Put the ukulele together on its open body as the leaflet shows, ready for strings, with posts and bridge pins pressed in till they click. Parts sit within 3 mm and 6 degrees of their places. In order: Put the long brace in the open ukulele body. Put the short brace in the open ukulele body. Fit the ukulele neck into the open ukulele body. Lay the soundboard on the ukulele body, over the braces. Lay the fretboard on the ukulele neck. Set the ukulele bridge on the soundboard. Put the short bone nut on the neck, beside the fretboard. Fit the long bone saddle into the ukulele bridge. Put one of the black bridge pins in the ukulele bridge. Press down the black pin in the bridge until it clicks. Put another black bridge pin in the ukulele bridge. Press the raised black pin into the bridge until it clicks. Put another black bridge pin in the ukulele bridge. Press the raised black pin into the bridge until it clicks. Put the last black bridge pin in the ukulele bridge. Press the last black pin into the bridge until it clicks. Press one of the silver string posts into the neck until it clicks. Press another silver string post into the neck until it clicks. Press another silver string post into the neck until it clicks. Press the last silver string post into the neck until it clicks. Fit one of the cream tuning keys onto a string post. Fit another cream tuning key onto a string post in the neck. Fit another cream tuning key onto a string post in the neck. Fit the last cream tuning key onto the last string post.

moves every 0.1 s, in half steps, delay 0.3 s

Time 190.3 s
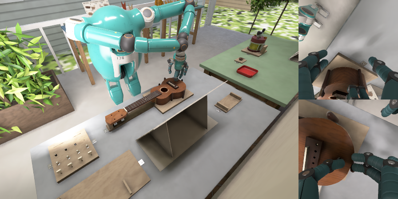C542 R545642454501600500549500587013t500485629i512514631m488514631e470576447 L547645480491596472595500468090t500554645i512447647m488447647e570555560

R495482491
R495488493
hold
hold
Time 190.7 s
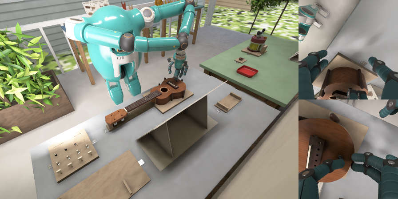C542 R544639454501600500549500587013t500484629i512514631m488514631e470575446 L547645480491596472595500468090t500554645i512447647m488447647e570555560

hold
R500488500500508500500
R500474500500518500500
R500470500500534502500
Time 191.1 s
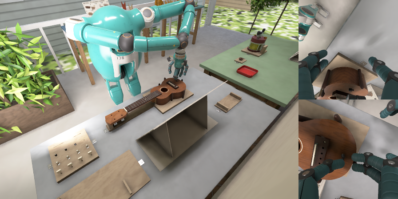C542 R544637453501600500549500587013t500484629i512514631m488514631e469574444 L547645480491596472595500468090t500554645i512447647m488447647e570555560

R498472500500548502500e502480500
R498472500498556500500e500478496
R498470500498562500500
R498472500500564500500
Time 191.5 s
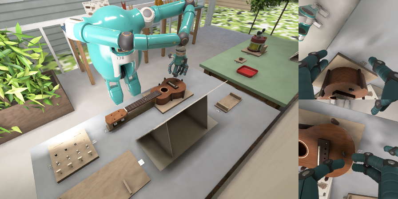C542 R544632453501600500565500576013t500484629i512514631m488514631e469572444 L547645480491596472595500468090t500554645i512447647m488447647e570555560

R498476498500566500500
R498480498498566500500
R500480500498566500500
R498482500500564500500
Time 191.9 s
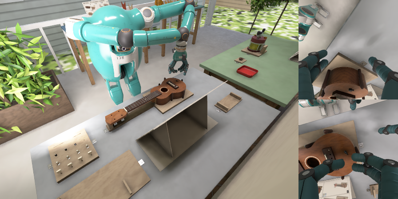C542 R543626453500600499592500538013t500484629i512514631m488514631e469568443 L547645480491596472595500468090t500554645i512447647m488447647e570555560

R498484500500564500500
R498486498498566500500e500488496
R498488500498566498500e500488496
R498494498498566498500e498494496
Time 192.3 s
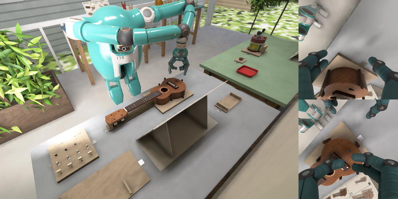C542 R543622453500600498599500489013t500484629i512514631m488514631e469566443 L547645480491596472595500468090t500554645i512447647m488447647e570555560

R498494498498564498500
R498500498498564500500
R498500500498566500500
R498504500498566498500
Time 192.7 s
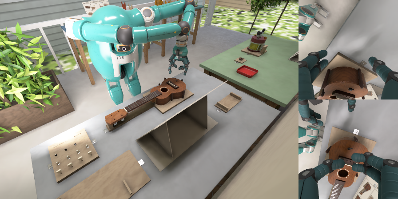C542 R542619452500600497582498443013t500484629i512514631m488514631e469564442 L547645480491596472595500468090t500554645i512447647m488447647e570555561

R498506500498566498500
R498508498498566498500
R498512500498564498500
R498516500498564498500
